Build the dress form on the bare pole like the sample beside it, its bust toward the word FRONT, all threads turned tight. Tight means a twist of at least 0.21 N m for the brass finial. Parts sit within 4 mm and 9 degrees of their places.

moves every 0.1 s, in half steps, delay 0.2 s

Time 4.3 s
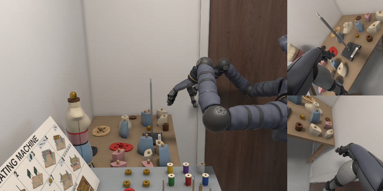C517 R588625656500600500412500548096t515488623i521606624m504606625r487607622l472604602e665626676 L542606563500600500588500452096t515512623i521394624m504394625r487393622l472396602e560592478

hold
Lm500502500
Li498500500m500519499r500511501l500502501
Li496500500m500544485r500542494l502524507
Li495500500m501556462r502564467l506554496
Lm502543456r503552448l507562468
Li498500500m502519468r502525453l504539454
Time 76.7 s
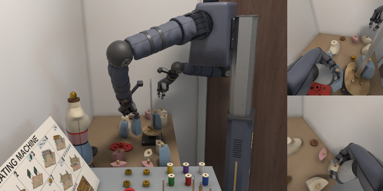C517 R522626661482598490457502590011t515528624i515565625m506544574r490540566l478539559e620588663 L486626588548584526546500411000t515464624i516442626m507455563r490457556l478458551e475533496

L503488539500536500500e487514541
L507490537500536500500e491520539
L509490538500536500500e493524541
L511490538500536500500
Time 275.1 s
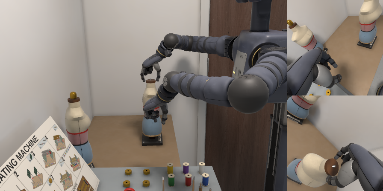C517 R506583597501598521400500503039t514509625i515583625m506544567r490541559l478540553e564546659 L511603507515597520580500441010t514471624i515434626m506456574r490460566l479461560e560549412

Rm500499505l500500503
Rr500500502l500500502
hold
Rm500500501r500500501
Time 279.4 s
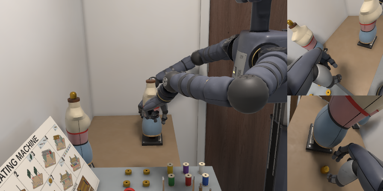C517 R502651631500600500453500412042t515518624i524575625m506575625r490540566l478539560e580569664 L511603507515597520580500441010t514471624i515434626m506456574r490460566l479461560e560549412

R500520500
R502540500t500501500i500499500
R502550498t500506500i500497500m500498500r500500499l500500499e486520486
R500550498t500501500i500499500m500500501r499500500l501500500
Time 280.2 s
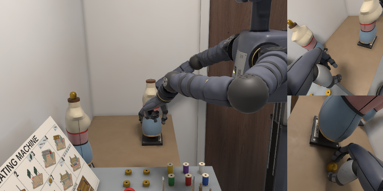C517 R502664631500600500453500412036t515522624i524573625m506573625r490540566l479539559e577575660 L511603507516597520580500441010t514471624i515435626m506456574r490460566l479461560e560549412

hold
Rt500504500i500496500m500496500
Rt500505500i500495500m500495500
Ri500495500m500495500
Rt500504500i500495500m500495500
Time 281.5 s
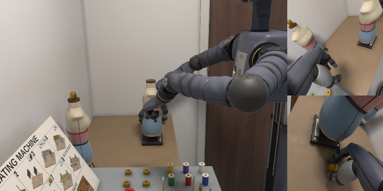C517 R502664630500600500453500412023t515522625i524560626m506560626r490540566l479539559e577575660 L511603507515597520580500441010t514471624i515435626m506456574r490460566l479461560e560549412

Rt501513497i499497498m500495498r500500497l500500497
Rt501510498r500500497
Rr500500497l501500497
Rr500500497l501501498
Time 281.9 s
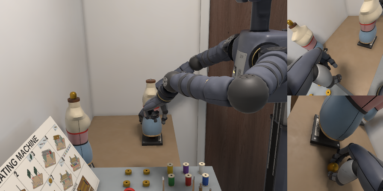C517 R502665630500600500453500412021t515524624i524561625m506560625r490540564l479539557e577575660 L511603507515597520580500441010t514471624i515435626m506456574r490460566l479461560e560549412

Rr500500497l501501498
hold
Rr500500497l500500498
R500494500t500510498l500500498
R500474500m500495498r500501497l500500498
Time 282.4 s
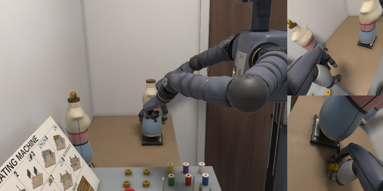C517 R502665630500600500453500412021t515524624i524561625m506560625r490540560l479540554e577575660 L511603507515597520580500441010t514471624i515435626m506456574r490460566l479461560e560549412

R500450500l500501498
R500424498500498500500i499495499
R500406500500494500500t501512498m499494498r499501499
R500396500500492500500l500501499
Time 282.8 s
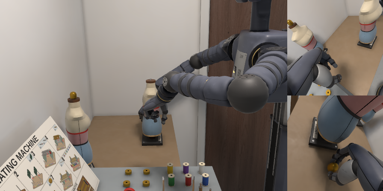C517 R502657630500600500454500411021t515524624i524561625m507560625r490541557l479540552e579570663 L511603507516597520580500441010t514471624i515434626m506456574r490460566l479461560e560549412

R500396500500492498500i499495498r500501499e512452518
R500396500500492498500r500502499
R500396500500492500500
R502396500500494500500
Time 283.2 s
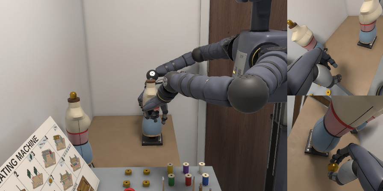C517 R502635630500600500459500409021t515524624i524561625m506560625r490542556l478542551e582560667 L511603507516597520580500441010t514471624i515435626m506456574r490460566l479461560e560549412

R502396500498494498500
R500394500498492500500
R498396500500492500500
R498396498500492498500e488474498
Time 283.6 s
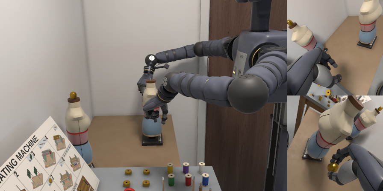C517 R502612631500600500463500407021t515524624i524560625m506560625r490543556l478542551e584554669 L511603507515597520580500441010t514471624i515435626m506456574r490460566l479461560e560549412

R501396494500492498500e488470498
R502398484500492500500
R504404470500492500500
R505422444500492500500
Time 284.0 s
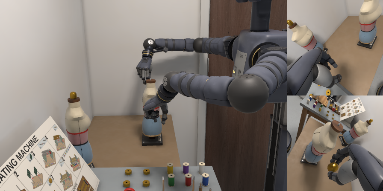C517 R502589630500600500469500405021t515524624i524560625m506560625r490543556l478542551e582548669 L511603507516597520580500441010t514471624i515435626m506456574r490460566l479461560e560549412

R506444422500492500500
R508468408500492498500
R510488407500494500500
R509500416500494500500e475496489
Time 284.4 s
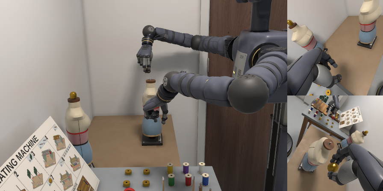C517 R503573616500600500475500403021t515524624i524560625m506560625r490543556l478542551e576546666 L511603507515597520580500441010t514471624i515434626m506456574r490460566l479461560e560549412

R508506435
R506508454498498500500
R504510472
R502506486t500512497i499495499m500493497
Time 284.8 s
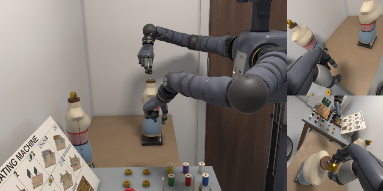C517 R505573599500600501479501402021t515524624i524560625m506560625r490543556l478542551e571546664 L511603507515597520580500441010t514471624i515434626m506456574r490460566l479461560e560549412

hold
hold
hold
R500504500
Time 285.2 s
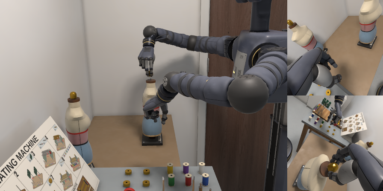C517 R505575597500600500479500402021t515524624i524561626m506560625r490543556l478542551e570546663 L511603507516597520580500441010t514471624i515435626m506456574r490460566l479461560e560549412

R500508498
R500510498
R500510500
R502510500
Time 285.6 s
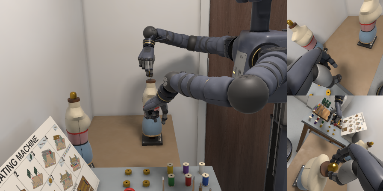C517 R505576597500600500479500402021t515524624i524561626m506560625r490543556l478542551e570547663 L511603507516597520580500441010t514471624i515434626m506456574r490460566l479461560e560549412

R502510500
R500510500
R500514500500502500500
R500512500500514500500
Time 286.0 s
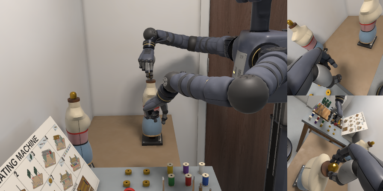C517 R505578597500600500479500402020t514525624i524560625m506559625r490543556l478542551e571548664 L511603507515597520580500441010t514471624i515435626m506456574r490460566l479461560e560549412

R500506500500534500500
R500500502500560500500
R502498502500580500500
R502498500500588500500
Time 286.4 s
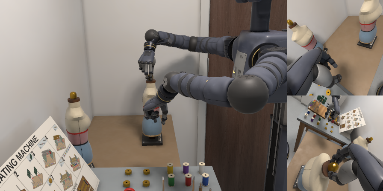C517 R505580596500600500461500408020t515525624i524561626m506559625r490543556l478542551e575547666 L511603507516597520580500441010t514471624i515435626m506456574r490460566l479461560e560549412

R502498500500590500500e513484508
R502498500500590500500
R502498498500592500500
R502498498502592500500
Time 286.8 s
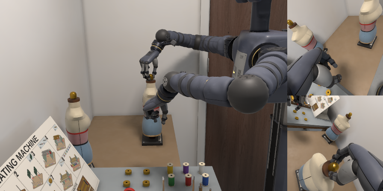C517 R505580597500600500413500451020t513525624i524561626m506560625r490543556l478542551e579545668 L511603507516597520580500441010t514471624i515434626m506456574r490460566l479461560e560549412

R502498496502592500500
R502498496500592498500t504511498e429484458
R502498496500586498500
R503498494502568498500
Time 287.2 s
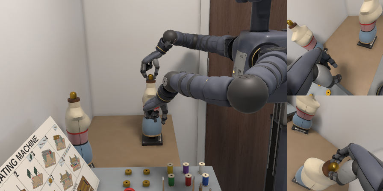C517 R505580597500600499402500518020t513526624i524561626m506560625r490543556l478542551e567543662 L511603508516597520580500441010t514471624i515435626m506456574r490460566l479461560e560549412

R503498494502546498500e458490468
R501498494502524500500
hold
hold
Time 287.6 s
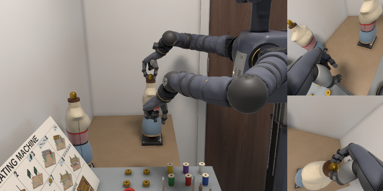C517 R505579597500600499419500559020t513526624i524561626m506560625r490543556l478542551e559541655 L511603508515597520580500441010t514471624i515435626m506456574r490460566l479461560e560549412

R501498494500500498500
hold
Rt503508498i499495498m500494497
Rt501503499i500498499m500498499
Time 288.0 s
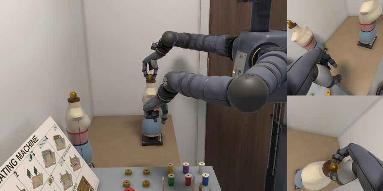C517 R505580597500600500421500561020t513526624i524561626m506560625r490543556l478542551e558541655 L511603508516597520580500441010t514471624i515435626m506456574r490460566l479461560e560549412

Rt500499500i500501500m500501500
Rt500498500i500502500m500502500
Rt500497500i500503500m500503500
R501500496t500496500i500504500m500504500
Rt501497500i500508500m500508499r500498504l500499504
Rt502500500m500508499r500499503l500499503
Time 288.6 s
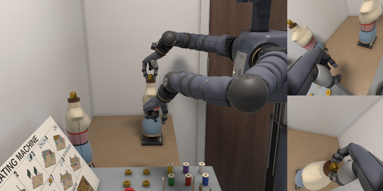C517 R505579597500600500420500561026t513523624i524564626m506565626r490543556l478542551e558541655 L511603507515597520580500441010t514471624i515434626m506456574r490460566l479461560e560549412

Rm500505500r500498507l501498506
Ri500501500m500501500r500500504l500499503
Rm500499500r500500504
R502502502r500500502l500500502
